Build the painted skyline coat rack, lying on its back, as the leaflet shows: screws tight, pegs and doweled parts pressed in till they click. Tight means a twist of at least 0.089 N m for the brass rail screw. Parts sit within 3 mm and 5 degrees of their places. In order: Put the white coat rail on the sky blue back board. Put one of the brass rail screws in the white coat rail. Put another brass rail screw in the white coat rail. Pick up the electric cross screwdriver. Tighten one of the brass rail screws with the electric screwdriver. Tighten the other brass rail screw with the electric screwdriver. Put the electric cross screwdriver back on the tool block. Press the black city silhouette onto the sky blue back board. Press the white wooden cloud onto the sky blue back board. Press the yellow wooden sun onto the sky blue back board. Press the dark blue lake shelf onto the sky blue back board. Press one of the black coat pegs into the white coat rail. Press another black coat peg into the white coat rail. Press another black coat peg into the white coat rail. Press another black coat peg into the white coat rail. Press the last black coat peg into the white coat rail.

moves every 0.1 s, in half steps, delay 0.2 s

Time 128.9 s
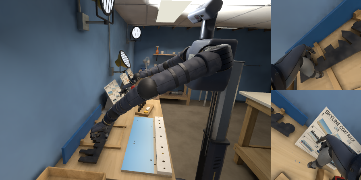C516 R478617577500600503400500507056t515498624i515595625m506544574r490540566l479539560e574543592 L448641443500600500600500493052t515499624i515407625m506456574r490460566l479461560e516543394

R457546399498500500500
R451548402
R444550406498500502500e437546426
R442550410e435538419
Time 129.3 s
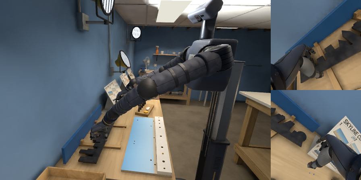C516 R469627554501600502400501507056t515498624i515595625m506544574r490540566l479539560e563555579 L448641443500600500600500493052t515499624i515407625m506456574r490460566l479461560e516543394

R447546418e443532420
R455540431
R469528452498500500500
R482516469
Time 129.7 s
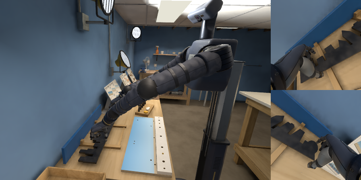C516 R457637535500600501400500507056t515498624i515595625m506544574r490540566l479539560e550562561 L448641443500600500600500493052t515499624i515407625m506456574r490460566l479461560e516544394

R491508485
hold
hold
hold
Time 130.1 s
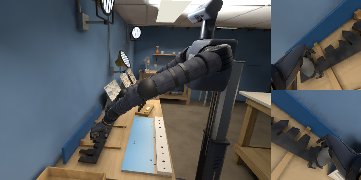C516 R454641529501600500400501507056t515498624i515595625m506544574r490540566l479539560e547563556 L448641443500600500600500493052t515499624i515407625m506456574r490460566l479461560e516544394

hold
R502514500 L500514500
R502528502 L502528500
R502536502 L502534502
R500534500 L500532502
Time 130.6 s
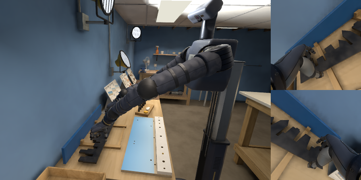C516 R454643529501600500400501507056t515498624i515595625m506544574r490540566l479539560e547564555 L448643443500600500600500493052t515499624i515407625m506456574r490460566l479461560e517546395

R500530500 L502530500
R500522498 L500524500
R502512500
R502504500 L500502500
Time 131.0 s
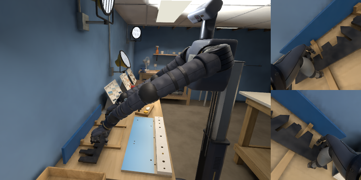C516 R454650529501600500400501507056t515498624i515595625m506544574r490540566l479539560e546566550 L448650443500600500600500493052t515499624i515407625m506456574r490460566l479461560e519551400

L502500500
Rt500504500i500495500 Lt500494500i500505500
Rt500505500 Lt500493500i500506500
Ri500495500 Li500506500
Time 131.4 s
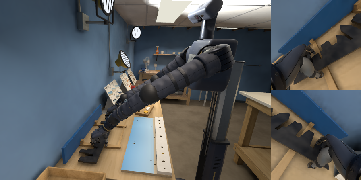C516 R454651529501600500400501507056t515498624i515595625m506544574r490540566l479539560e546566550 L448651443500600500600500492052t515499624i515407625m506456574r490460566l479461560e519551400

Rt500504500i500495500 Lt500494500i500506500
Rt500504500i500495500 Lt500495500i500506500
Rt500504500i500495500 Lt500499500i500506500
Rt500504500i500501500 Lt501495500i501506500l500500499
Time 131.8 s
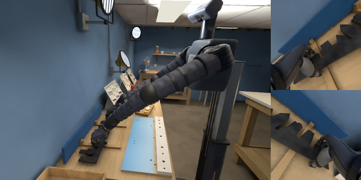C516 R454651529501600500400501507047t515504625i515588625m506544574r490540566l479539560e546566550 L448651443500600500600500493041t515492624i515414625m506456574r490460566l479461560e519551400

Rt500505500i500494500 Lt501483499i501517499m500500497r500500498l500500497
Rt500516499i501483499m500500497r500500498l500500498 Lt502472496i502526496r500500497l501500497
Rt501526498i502471497r500500497l501500497 Lt502470495i503529495m500500497r500500497
Rt502529497i503470496m500500497 Lt502469495i503530495m501500497r500500497l501499497
Rt502531496i503469495m500500497r500500497l501501497 Lm501500497r500500497
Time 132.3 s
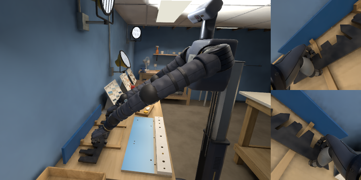C516 R454651529500600500400501507043t515507624i515585625m506544572r490540564l479539558e546566550 L448651443500600500600500493038t515489624i515416625m506456571r490460563l479461557e519551400

Rm500500497r500500497 Lm500500497l500500498
Rm500500497l500500498 Lt502470494m500500497r500500497l500500498
Rm500500497r500500497l500500498
R500496500 L500498500m500500497r500499497l500499498
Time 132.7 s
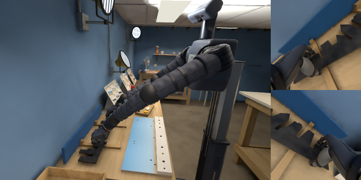C516 R454651529500600500400500507042t515507625i515585625m506544569r490540561l479540555e546566550 L448651443500600500600500493038t515489624i515417625m506456568r490460560l479460554e519551400

R502480498m500500497r500501497l500501498 L502482500
R510464499 L510464499i503531494m500500497l500499498e488470469
R540462497500502502500m500500497r500501498l500501498 L536460496m500499498r499499499e489464449
R575470493 L569468495500502500500
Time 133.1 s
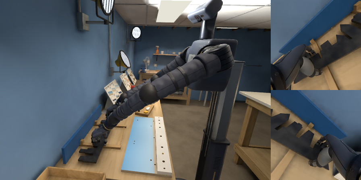C516 R455647529501600500400501507042t515507625i515585625m506544565r490541558l479540553e548565554 L449647443500600500600500493038t515489624i515416625m506456565r490459557l478459552e518548396

R595480492500502500500m500501498r499501499l500501499e566506565 L589480492
R603490491500502500500e566504555 L593490492502504500500m500499499r500498499l500499499
R605500489500502500500e569506547 L595500490
R603502489r500501499 L597502491500502498500
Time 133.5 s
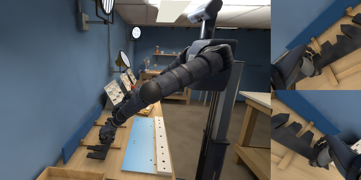C516 R473642527500600500400500509043t515507625i515585625m506545563r490542557l478541551e562567567 L466642441499600500600501491038t515489624i516416625m506455563r490458556l478459551e520545382

R601502491500502498500 L597500491e521508459
R599500491 L597500493e520508465
R599502491 L599502493e524512470
R599502493 L599502493e526516474
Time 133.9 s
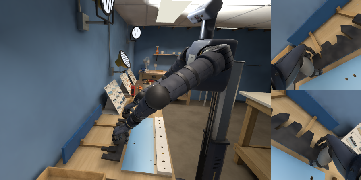C516 R493643526500600500401500511043t515507625i515585625m506545563r490542556l478542551e573568573 L484642440499600500600501490038t515489624i516416625m506455562r490457556l478458550e523546375

R597504493 L597502493e524518478
R589504492 L589504492e523520482
R567504495 L567504495e519516487
R544502495 L544504497e513510493
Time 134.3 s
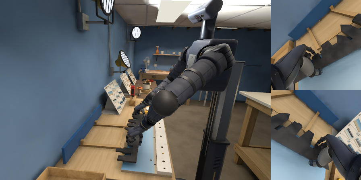C516 R516643524500600500401500511043t515507625i515585625m506545563r490543556l478542551e589566580 L508643438499600500600501490038t515489624i516416625m506454562r490457556l478458550e530551368

R522502498 L522502500t503471494i502531494
R508502499 L508500501
L502500500
R502500500
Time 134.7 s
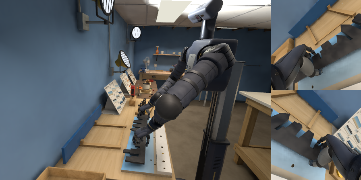C516 R522644523500600500401500511043t515507625i515585625m506545563r490543556l478542551e592565581 L514644437500600500600500490039t514489624i515416625m506455562r490457556l478458550e532552367

hold
hold
hold
hold
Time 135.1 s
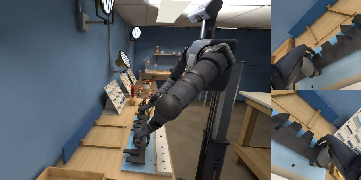C516 R523644523500600500401500511043t515507625i515585625m506545563r490543556l478542551e593565581 L514644437500600500600500490039t514489624i515416625m506455562r490457556l478458550e532552367

R514502497 L516502499
R530506496 L532506496
R542510495500498502500 L544510495
R546512495 L548512495e512518501
R538514497 L540514497
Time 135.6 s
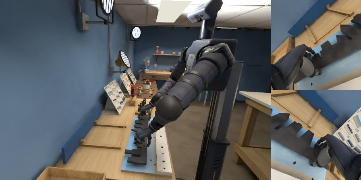C516 R527645523500600500401500510043t515507625i515585625m506545563r490543556l478542551e596565581 L518645437500600500600500490039t514489624i515416625m506454562r490457556l478458550e534554366

R524516498 L524514498
R510516499 L510516499
R502514500 L502514500
hold
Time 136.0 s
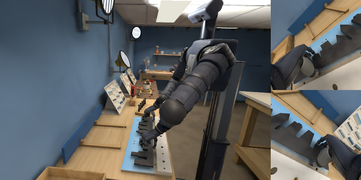C516 R533648522499600500400499510043t515507625i515585625m506545563r490543556l478542551e599566581 L526647436500600500600500490039t515489624i515416625m506454562r490457556l478458550e536557366

R500502500 L500502500
hold
hold
hold
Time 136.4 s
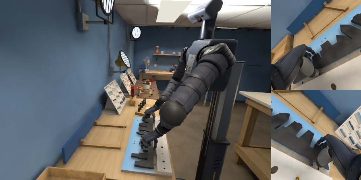C516 R534650522500600500400500510043t515507625i515585625m506545563r490543556l478542551e599566581 L526649436500600500600500490039t515489624i515416625m506454562r490457556l478458550e536558367

R500502500 L502502500
R500504500t502523498i502477497 L502504500t503477497i502524497
Rt500508500i500492500 L500504500t501492500i501508500
Rt500499500i500501500 Lt500501500i500499500
Rt500498500i500502500 Lt500502500i500498500
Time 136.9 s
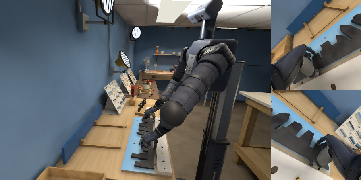C516 R534650522500600500400500510043t515507625i515585625m506545563r490543556l478542551e599567581 L526650436500600500600500490039t515489624i515416625m506454562r490457556l478458550e537558367

Rt500497500i500503500 Lt500503500i500497500
Rt500497500i500503500 Lt500504500i500496500
Lt500506500i500495500m500501505r500502503l500502504
Rt500499500i500503500m500499504r500500503l500499501 Lt500505500i500498500m500501506r500501503l501503504
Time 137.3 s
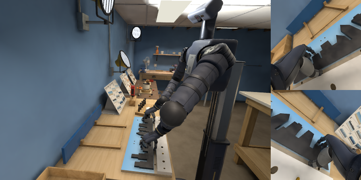C516 R534650522499600500400499510048t515504625i515588626m506545563r490543556l478542551e599567581 L526650436500600500600500490043t514492624i515413625m506455562r490457556l478458550e537558367

Rm500499506r500499504l501497503 Li500501500m500500506r500502507l500501504
Rm500500506r500497504l501498505 Lt501504500m500500506r500501503l501500502
R502498500m500500506r500498505l500499503 L504496498m500501505l500500502
R500482498m500500506r500500504l500500502 L502480496m500501504r500500502
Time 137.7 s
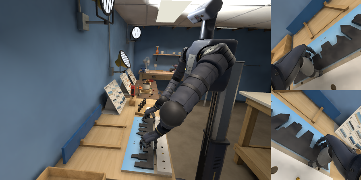C516 R533650522499600500400499510050t515502625i515591626m506544567r490542559l479540553e599567581 L525650436500600500600500490046t515494625i515411625m506455569r490459561l478460555e537558367

R497466492r500500504l500500502 L497464490r500499503l500500502e493476481
R484472469r500500502 L483474461t500504499m500500501e498464466
R471490448r500500502 L468492434t500499500m500500501r500500502l501500502e509458451
R470506446500500498500l501500502 L467506430e515464451
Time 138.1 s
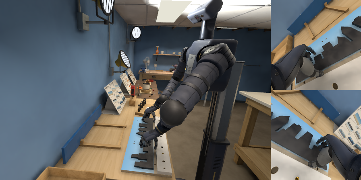C516 R533646521499600500400499510050t515502625i515591626m506544574r490540564l478539557e598567580 L525645434500600500600500490048t515497625i515411625m506456573r490459564l478460557e536554363

R477512458 L472512440r500501501e514474465
R489516479r500500501 L484516467r500501501l500500501
R498518496l500500501 L495518492
R502516502 L502518502
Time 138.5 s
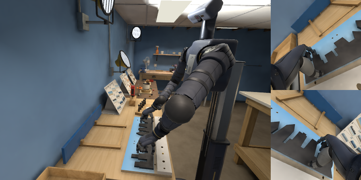C516 R527647510500600500400500510050t515502625i515591626m506544574r490540566l479539559e594573573 L519647420500600500600500490047t515496625i515411625m506456574r490459565l479460558e539548355

R502516504 L502516502t500499500l500501501
R502516502e496502500 L502518500i501500500
R502516502
hold
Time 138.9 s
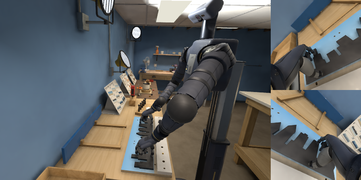C516 R527648510500600500400500510050t515502624i515591625m506544574r490540566l479539559e593573573 L518648420500600500600500490047t514496624i514411625m506456574r490460566l478461559e539549356

Lt502498500
hold
Lt503498500i502500500
R502514504t500497500i501503500 L502514500t503501501i502497501
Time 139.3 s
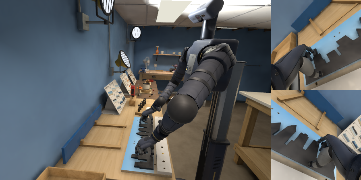C516 R527648510500600500400500510050t515502624i515591625m506544574r490540566l479539560e593573573 L518648420500600500600500490048t514496624i514411625m506456574r490460566l478461560e539549356

R502498502t500496500i501504500 L500498500i502496501
R502480500 L500480500t503502501
R498466500t500498500 L498468502t500501500e495480492
R500466498i499500500 L500466502i499500500
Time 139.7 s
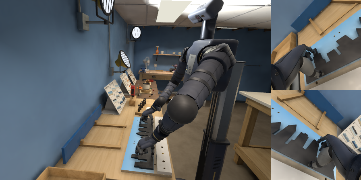C516 R527647510500600500400500510055t515499624i516595625m506544574r490540566l479539560e593573574 L518647420500600500600500490051t516497625i516407626m506456574r490460566l478461560e540548355

R500480498t500501500 L502480502500502500500i499501500
L502492500t499501500
Ri500499500
hold
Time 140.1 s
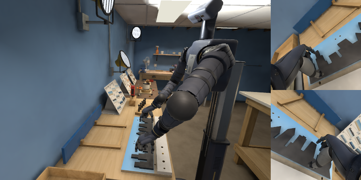C516 R527642510500600500400500510055t515499624i515595625m506544574r490540566l479539560e593572575 L519642421500600500599500489051t516498625i515408626m506456574r490460566l478461560e539545353

hold
hold
R502500500i501501500m500500501
Rt500497500i503504500m499501512
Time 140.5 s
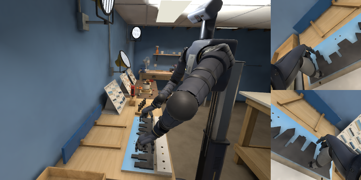C516 R527642510500600500400500510054t515499624i515594625m506544574r490540566l479539560e593572575 L518642420500600500599500489052t515499625i515408626m506456574r490460566l478461560e539545353

Rt500493500i505508500m498514535
Rt500490499i506508500m499537547
Rt500492498i506507498m501557537
Rm502543518
